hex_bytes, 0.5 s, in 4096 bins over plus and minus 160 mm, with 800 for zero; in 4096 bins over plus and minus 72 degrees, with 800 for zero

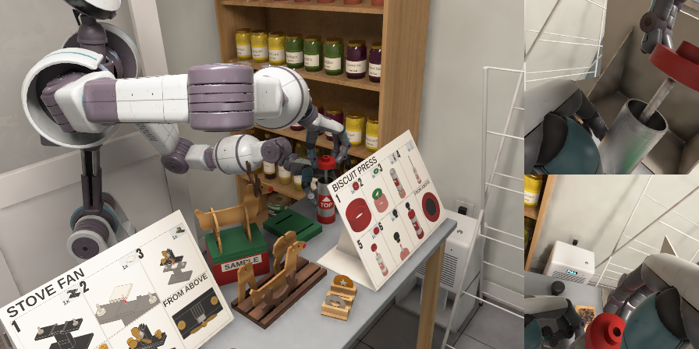R 145 624 1232, 0 100 0, 92 0 40, 52, tips 21 20 153, 34 92 155, 9 93 154. L 139 773 1241, 12 54 -83, -99 0 -14, 26, tips 22 -28 153, 22 -93 155, 9 -56 79. Base. Camera 840, -4 47 88, 100 8 0

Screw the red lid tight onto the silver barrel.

80E803910800800800AFF800800800800800800800800800800800800800800800E8F800800800800800800800800800800800800
